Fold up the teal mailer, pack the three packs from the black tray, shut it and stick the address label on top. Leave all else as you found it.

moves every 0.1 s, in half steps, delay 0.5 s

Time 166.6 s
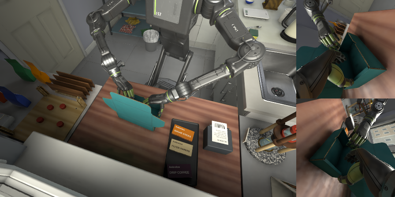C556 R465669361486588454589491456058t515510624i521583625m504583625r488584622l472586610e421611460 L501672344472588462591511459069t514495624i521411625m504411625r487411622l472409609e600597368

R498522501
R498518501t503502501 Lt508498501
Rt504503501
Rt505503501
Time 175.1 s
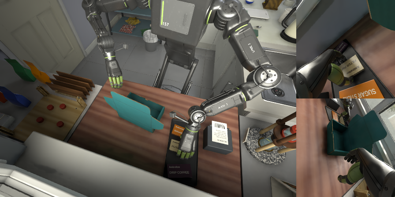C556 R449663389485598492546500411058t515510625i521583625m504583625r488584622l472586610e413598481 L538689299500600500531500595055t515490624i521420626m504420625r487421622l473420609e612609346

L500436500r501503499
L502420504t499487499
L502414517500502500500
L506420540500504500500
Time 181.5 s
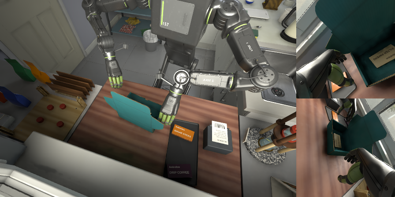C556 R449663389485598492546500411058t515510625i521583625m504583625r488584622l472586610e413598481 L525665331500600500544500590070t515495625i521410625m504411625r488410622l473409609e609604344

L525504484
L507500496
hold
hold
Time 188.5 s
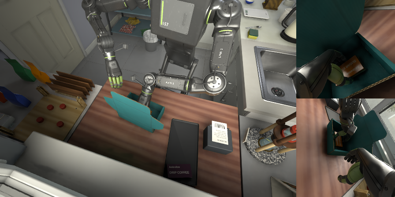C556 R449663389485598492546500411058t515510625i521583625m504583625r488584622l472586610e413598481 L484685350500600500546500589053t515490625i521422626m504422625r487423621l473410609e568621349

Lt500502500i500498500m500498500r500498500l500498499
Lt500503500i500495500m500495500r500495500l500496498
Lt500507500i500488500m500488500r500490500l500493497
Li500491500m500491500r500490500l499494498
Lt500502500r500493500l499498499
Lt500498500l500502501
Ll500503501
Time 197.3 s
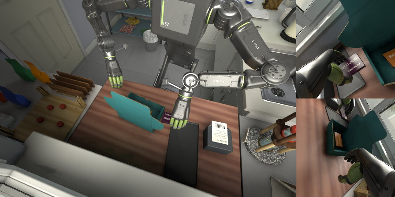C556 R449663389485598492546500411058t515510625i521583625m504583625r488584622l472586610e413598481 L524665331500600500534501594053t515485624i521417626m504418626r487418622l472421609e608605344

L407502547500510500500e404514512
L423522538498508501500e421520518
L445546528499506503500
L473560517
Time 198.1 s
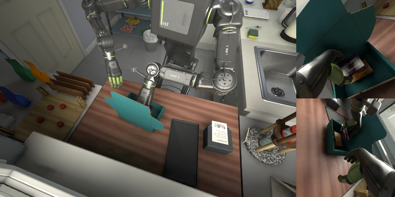C556 R449663389485598492546500411058t515510625i521583625m504583625r488584622l472586610e413598481 L485670349500600500546500589053t515485624i521417626m504418626r487418622l472421609e569613345

hold
hold
hold
hold
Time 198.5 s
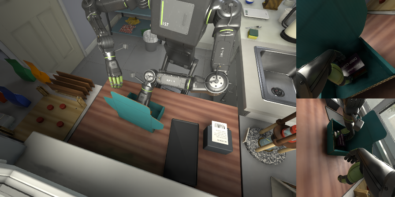C556 R449663389485598492546500411058t515510625i521583625m504583625r488584622l472586610e413598481 L484681350500600500546500589053t515485624i521417626m504418626r487418622l472421609e568619348

hold
hold
L504496498
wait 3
Lt500494500i500503500m500502500r500501500
Lt500501500i500501500m500501500r500501500
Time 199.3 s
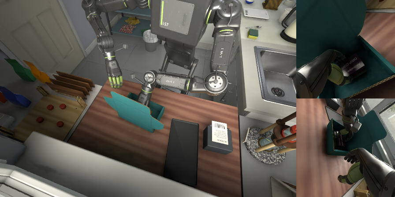C556 R449663389485598492546500411058t515510625i521583625m504583625r488584622l472586610e413598481 L484681350500600500546500589053t515485624i521417626m504418626r487418622l472421609e568619348

Lt500502500i500498500m500498500r500498500l500498500
Lt500503500i500495500m500495500r500495500l500495500
Lt500508500i500491500m500491500r500492500l500489500
Lt500508500i500494500m500494500l500492500
Li500499500m500498500l501496500
Lt500502500l500498499
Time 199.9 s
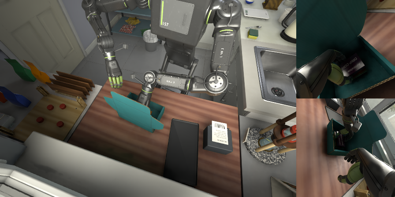C556 R449663389485598492546500411058t515510625i521583625m504583625r488584622l472586610e413598481 L484681350500600500546500589055t515488624i521417626m504418626r487418622l472421609e568619348

hold
hold
L504472503e498484492
L504446503500502500500e500470484
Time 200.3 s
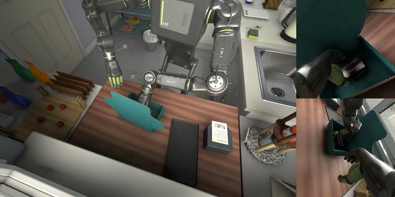C556 R449663389485598492546500411058t515510625i521583625m504583625r488584622l472586610e413598481 L484681350500600500546500589070t515495624i521409626m504410626r487410622l472411609e568619348

L512430500497508499500e509464479
L521430497496516497500e520462478
L530446493493524495500e533462477
L536466491490532494500
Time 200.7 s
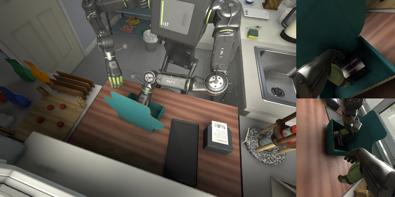C556 R449663389485598492546500411058t515510625i521583625m504583625r488584622l472586610e413598481 L484679350500600500546500589071t515496624i521410626m504410626r487410622l472409608e568618347

L540482489490536494500
L541486487490536494500
L540488489491536491500
L540486489489536492500
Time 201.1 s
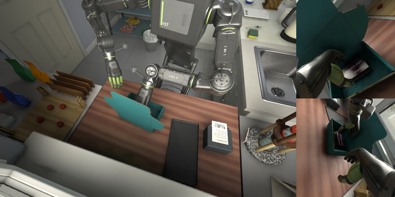C556 R449663389485598492546500411058t515510625i521583625m504583625r488584622l472586610e413598481 L488666349502600497556502583071t515496624i521410626m504410626r487410622l472409608e573610343

L540488489490536494500
L539488488490534494500
L540488489490534494500e551466497
L539486488490536494500
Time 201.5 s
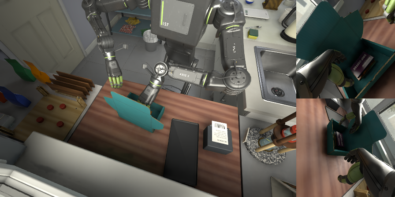C556 R449663389485598492546500411058t515510625i521583625m504583625r488584622l472586610e413598481 L496662346505599488576504564071t515496624i521410626m504410626r487410622l472409608e584604340

L539488488490536494500
R502498499498498501500 L539490488489536497500
R497494495494486506500 L536490487488536500500
R492488490489474509500 L536490487488536500500
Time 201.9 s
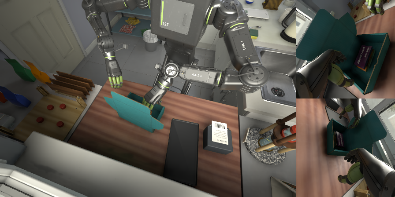C556 R449663389485598492546500411058t515510625i521583625m504583625r488584622l472586610e413598481 L504660343506597478591504541071t515496624i521410626m504410626r487410622l472409608e595598339

R491486487487468509500 L533490486488534500500
R491488487485466510500 L533490486488534500500
R491488487486466512500 L533490486488536502500
R490488490486468512500 L533490484488536502500
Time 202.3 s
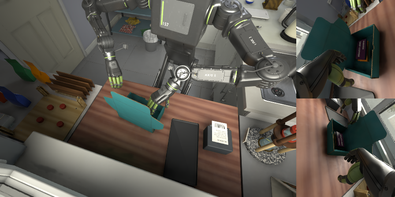C556 R449662388483598489550499413058t515510625i521583625m504583625r488584622l472586610e413598481 L512658340501595469599503515071t515496624i521410626m504410626r487410622l472409608e607592340

R491486487485468510500 L533492484488536502500
R489488488485468510500 L531494485488536502500
R489490488487468509500 L526494486489532504500
R491490487487470509500 L522492486490530503500e502452504
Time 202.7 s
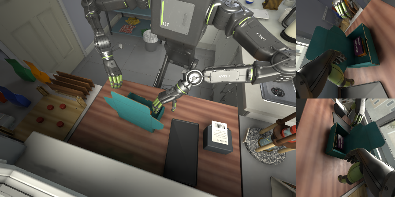C556 R447660385481595477568496427058t515510625i521583625m504583625r488584622l472586610e413596482 L518656337493592463600503491071t515496624i521410626m504410626r487410622l472409608e618586343

R493492488489474509500 L517494486490526503500e498458501
R494494489492478507500 L513496486490522503500e502490504
R495494491491480505500 L511498487492520502500
R495494491491480505500 L510496492495522503500
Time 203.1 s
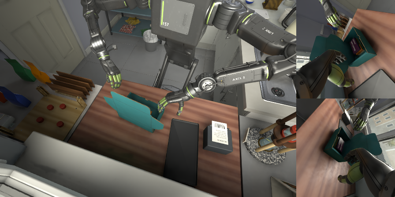C556 R444658381481591462584495446058t515510625i521583625m504583625r488584622l472586610e413595481 L524655333481589458593503464071t515496624i521410626m504410626r487410622l472409608e623578346

R493492488489474506500 L510494490491526505500
R492494482489468506500 L509496484489532506500
R492494477487466505500e501512470 L504498482490536508500
R491494475486466503500 L498498483490538508500
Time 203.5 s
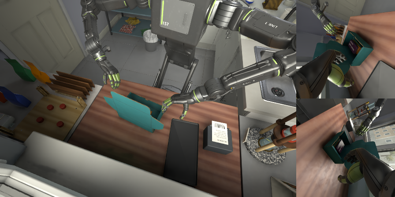C556 R443656378485587452593496463058t515510625i521583625m504583625r488584622l472586610e413597480 L527654330470585457585503447071t515496624i521410626m504410626r487410622l472409608e625576347

R491496475486466503500 L490498482491536509500
R494498476488464502500 L486498483493536508500
R494498473488464502500 L483498482493536508500
R495498471488466500500 L480498481492536511500
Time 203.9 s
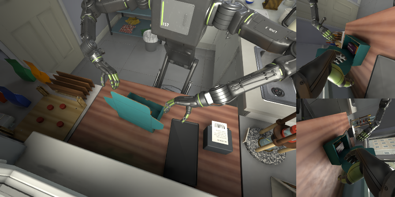C556 R442655374493582443599497483058t515510625i521583625m504583625r488584622l472586610e413599475 L528653327458581460571503430071t515496624i521410626m504410626r487410622l472409608e629584350

R494498469488466500500 L477500483492536511500
R494498469488464500500 L476500481494536510500e446540482
R496498468488464500500 L476500481494536510500e440546483
R495498471489468501500 L480500484496532509500e442540486
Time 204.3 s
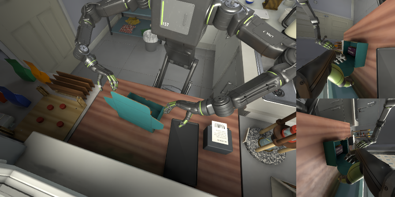C556 R441654368509576435599497510058t515510625i521583625m504583625r488584622l472586610e414604466 L525652324443576470549503413071t515496624i521410626m504410626r487410622l472409608e624590347

R498498483494480501500 L486498492496520505500e461524492
R500498496
hold
hold
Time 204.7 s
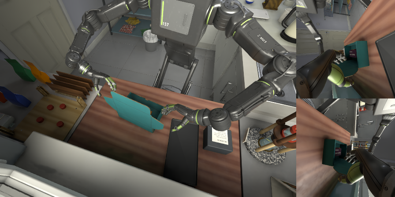C556 R440654361527570434593498537058t515510625i521583625m504583625r488584622l472586610e418607452 L520652319430570484523502403071t515496624i521410626m504410626r487410622l472409608e613597343

L501498502500500500500
hold
hold
R503498501
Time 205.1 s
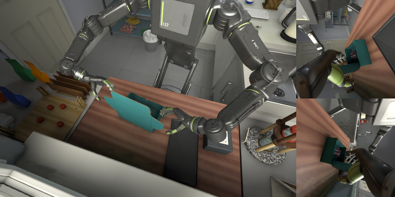C556 R440654357536567435588500548058t515510625i521583625m504583625r488584622l472586610e419607446 L517652318426567492511500401071t515496624i521410626m504410626r487410622l472409608e609600342

hold
hold
R501498502
hold
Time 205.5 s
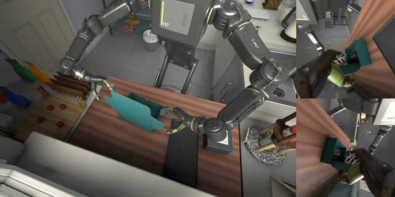C556 R440654358535567435588500548058t515510625i521583625m504583625r488584622l472586610e420607446 L517652318426567492511500401071t515496624i521410626m504410626r487410622l472409608e609600342

Rt500504500i500495500m500495500r500495500l500496500 L500498504t500495500i500504500m500505500r500504500l500508501
R505498504 L501498506
R515496499500498500500i500495500m500495500r500495500 L492498511500502500500t500495500i500504500m500505500r500504500l500507501e491512500
R528496489500494500500t500504500i500495500m500495500r500495500l500497499 L476498518500506500500t500495500i500504500m500505500r500505500l500505500e476518497
R534498483500494500500i500495500m500495500r500495500 L468498520500506500500i500504500m500505500r500505500l500505500
R529500486t500504500i500495500m500495500r500495500l500496500 L470498516t500496500i500504500m500506500r500505500l500504500
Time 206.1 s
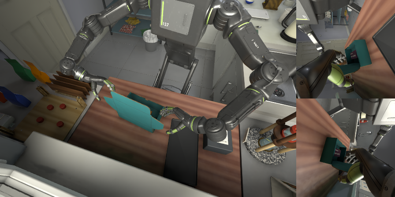C556 R440654357535567435588500548057t515510625i521583625m504583625r488584622l472586610e420607446 L517652318426567492511500401070t515496624i521411626m504410626r487410622l472409608e609600342

R519498494t500505500i500495500m500495500r500495500l500494500 L483496514t500501500i500504500m500506500r500505500l500505500
R511496503t500505500i500495500m500495500r500495500l500494500 L495496512i500505500m500506500r500505500l500505500
R507496508t500505500i500494500m500495500r500495500l500495500 L502496508i500505500m500506500r500505500l500505500
R504498507499506498500t499500500i500494500m500495500r500495500l500495500 L504498507500496500500i500505500m500506500r500505500l500505500
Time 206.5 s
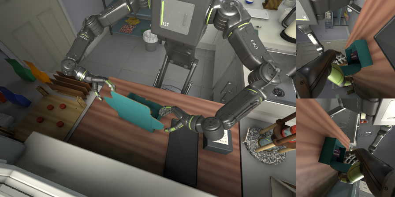C556 R444654356537567436587500550045t515515625i521576626m504576625r488576622l473580609e421608443 L514652321426567494508500400057t515489624i521416626m504418626r487416622l472420609e606603342

R504498507499510498500i500494500m500495500r500495500l500495500e493496516 L504498507500490500500i500506500m500506500r500506500l500505500
R505498509500512500500i500494500m500495500r500495500l500495500 L502498508500486500500i500506500m500506500r500506500l500505500
R505498509498514501500i500494500m500495500r500495500l500495500 L503498510500486500500i500506500m500506500r500506500l500505500
R509500511500516500500i500494500m500495500r500495500l500495500 L504498511498484501500i500506500m500506500r500506500l500506500
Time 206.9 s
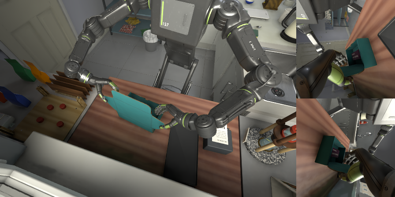C556 R448654355537567436586500550034t516520625i521569626m504569625r488570622l472573609e421608444 L511652323426567494508500400051t515489624i521422626m504425626r487423622l472426609e605603342

R509498513500520500500i500494500m500495500r500495500l500495500 L505498513498480501500i500506500m500506500r500506500l500506500
R512498514500524500500i500494500m500495500r500494500l500495500 L505498518501476502500i500506500m500506500r500506500l501506500
R513500516500528500500i500494500m500494500r500494500l500495500 L502500520501472502500i500506500m500506500r500506500l501506500
R515500515500530500500i500495500m500494500r500500499l500495500 L501500522500470500500i500506499m500506499r500506500l500506500
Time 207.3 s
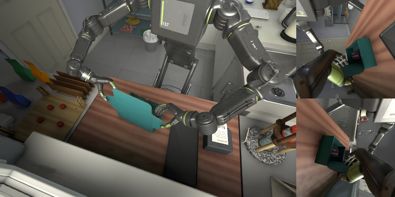C556 R448654356532567433591500542027t515519625i521561626m504562625r488563622l472566609e419608449 L511652324427567488517500401043t515490624i521430626m504434626r487431622l472433609e609603343

R517502514500532500500t501505499i500497499m500497499r500498499l500494500 L501500522500468500500t500499500i500507499m500506499r500506500l500506500
R518502513499532498500t501514498i500495498r500497499l500494500 L498500522500468500500i500506500m500506500r500506500e521480505
R520502512499532498500t502521496i500494497m500499498r500498499l501498499 L495500521500468500500r500506499l500501500
R521502509500532500500t502523495i500495497m500498498r500498499l501497499e491478521 L494500519500468500500i500505500r500505499
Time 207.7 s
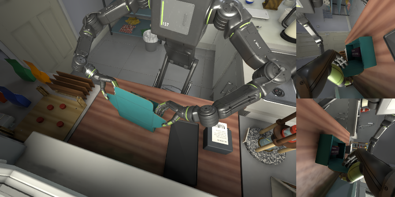C556 R450655358519567428597500526021t514518625i521554626m504556626r487558623l472560609e417608458 L512653326430567475534500406036t515491624i521438626m504441626r487439622l473441609e617602346

R521500505500530500500e493478508 L495500516501472502500t501489500i500502499m500501499r500506500l500501500
R519498501499522498500t502517495i499496498m500495499l500499500e495484503 L496498514501478502500t501481499i500504498m500502498r501502499
R515500503499518498500i499495498l500499500e496488497 L496498514500484500500t502475497i500506497m500504498r501504499l500502499
R515500503500516500500t502517495i500494497 L495498512500486500500t502478496i500506497r501504498
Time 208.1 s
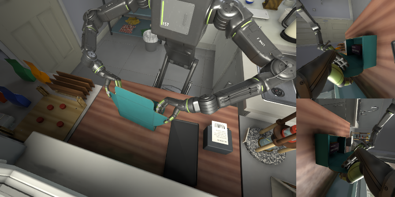C556 R453655360504567426600500505010t514523624i520545624m504552625r487555621l471556610e415607466 L512653330438567460553500415031t514492624i521444626m504448626r487445622l472446610e622598347

R517502502502516499500l500499500 L491498516503486501500t501481496i500507498m501507499r500502499
R521502500501520497500i499492496m501497499e504512495 L489500517503480501500i499507499
R523502501500522500500i496494497 L488500516500474500500t500488498r501502499
R522502499500526500500 L488500511498472501500t500487497i499506498m500506497
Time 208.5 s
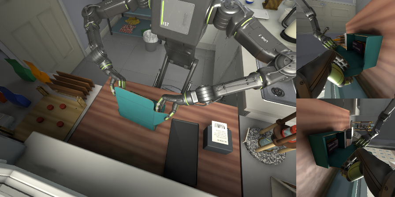C556 R456656361489567427599500485000t515530623i520542623m504549623r487554621l472555609e414602467 L511654332446567449569500427019t515484624i521449624m504451624r487449622l473447610e621592346

R520502496500528500500t503515496i500490495l500499500 L488502511500472500500t500486497i500506498
R520506498502526499500 L489504513502474499500
R517510502502524499500 L490510515502476499500t501485496
R515518510495516503500 L498518517493484504500t501484496
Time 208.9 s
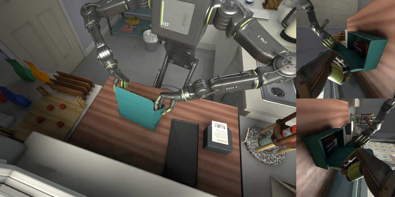C556 R459656361477567429595500470000t514532623i519544623m504548623r487554621l472554609e415604467 L509654335455567441579500439000t516471623i520457623m505454625r488451621l473448609e622601348

R512526518484506509500 L507524521482494508500
R513534523476502515500 L513532525475498512500e519546540
R513538523475502516500t504516495l500499500 L514538525473500513500e522550547
R512542521473500517500 L513544523470500512500
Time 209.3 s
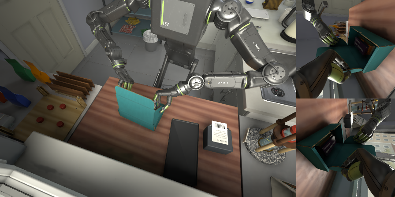C556 R463657361466567434589500454000t514531624i522543623m505547623r487554621l472553609e419616467 L508655337466568435589500454000t516470623i521458623m504455625r488452620l473448609e619613351

R510544518473500517500 L511546519470500512500
R506542515476500515500 L509544516475502512500
R504536511480500513500 L506538511480502509500
R501524506489502509500 L504526507486500503500
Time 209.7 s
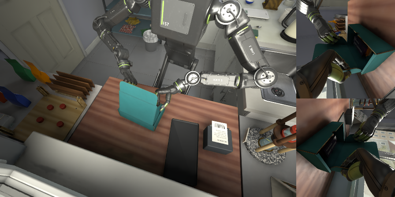C556 R465661364458555428586499449000t514531624i523543623m505546623r487554621l472553609e426627476 L509659341465555424591501459000t516470624i521457623m504455624r488452620l473448609e622623360

Li498507497
Rt504515495i496489494m500500501l500499500
hold
Rt504512497i497490495
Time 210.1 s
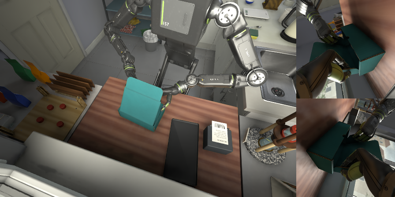C556 R467668368453535419587499450000t515531624i523544623m505546623r487554621l473552609e439639487 L511667345460535415591501458000t516469624i521457623m504455624r488452620l473448609e626634373

R498502501t501504499i500496498m500499499 L502502499
R499502503t500499500i502500500m500500499r500501500l500502500
Rt500497500i502502501m500503499r500503500l500504500
R499502503t500495500i502505501m500505500r500506500l499506500
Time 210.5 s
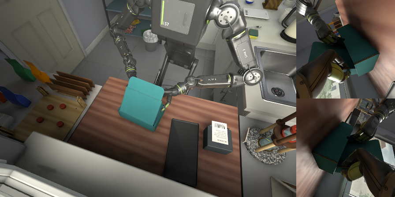C556 R467670368452532418586499449000t515532623i521545624m505547624r487554621l473551609e441641488 L511668345460531414591500458000t515469624i518456623m504455624r488452620l473448609e626636375

R500500504t501485500i502525500m500518501r500515501l499515500
R504498507t501475501i501534500m500528502r500521501l500523501 Li502508497m501504498
R513496523t500468501i501541500m500539502r500533501l499531500
R520492541t500472499i499535500m500541501r500534501l498533495
R526490556i497522499r500524500l499524492
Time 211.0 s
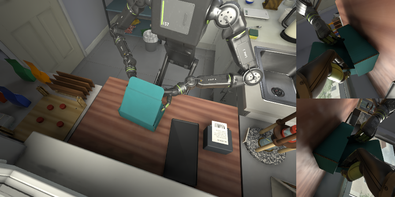C556 R467671369452532418586500449005t514529623i523548625m505550623r487557621l473555609e441641489 L511668345460531414591500458000t515469624i518456623m504455624r488452620l473448609e626636375

R523488563502502499500i496512497r500513499l502513494
R492484559512506493500l501507496 Lt503486496
R457478551524510485500r500503499
R441472537528514480500
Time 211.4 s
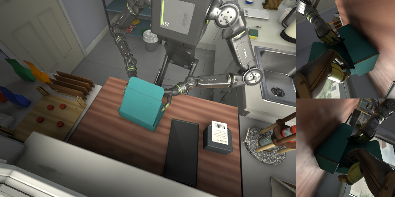C556 R469671372452532418586500449073t515499625i525588627m505586626r487587623l471585610e443640493 L511668345460531414591500458000t515469624i524457623m504455624r488452620l473448609e626636375

R441470526527516478500l500502499 Lt504485496i495508496
R453466510524518478500
R465462494523518476500
R475458484521520475500
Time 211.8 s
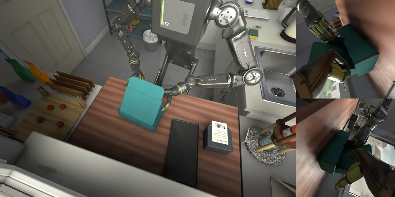C556 R468667387451542424584500446096t515488623i521602626m505606626r487606622l472602603e438632503 L511668345460531414591500458000t516469624i524457623m504455624r488452620l473448609e626636375

R480456477518520474500 Lt504485495i495509495
R483456473517520472500
R482456471517520472500
R482456471518520474500
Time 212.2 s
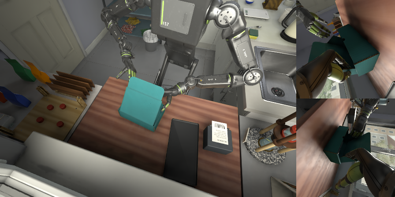C556 R458662390451561438577497436096t515488623i521601626m505606626r487607622l472604602e426618499 L511668345460531414591500458000t516470624i524457623m504456624r488452620l473448609e626636375

R483458473518520474500
R487458473517520472500
R491458471515522473500
R501460468512524475500 Lt506485495
